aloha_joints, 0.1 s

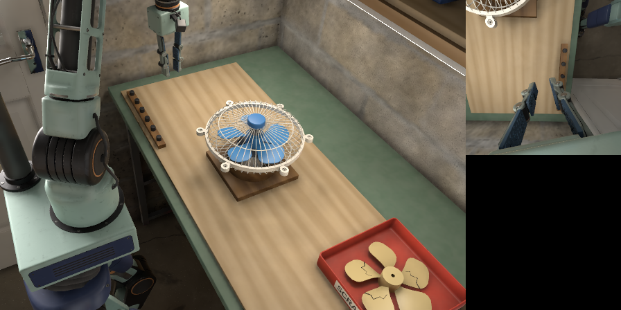R joints -54 27 -8 94 4 60 118, 370 379 224, 0 0 -100, -96 -29 0, 29. Torso joints 393. Base. Camera 7 -619 913, 36 61 -70, 88 -47 5
[-0.951, 0.471, -0.147, 1.641, 0.077, 1.040, 2.061, 0.21, 0.393, 0.000, 0.000, 0.000]

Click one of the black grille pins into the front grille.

[-1.017, 0.541, -0.118, 1.567, 0.072, 1.035, 2.107, 0.21, 0.393, 0.000, 0.000, 0.000]
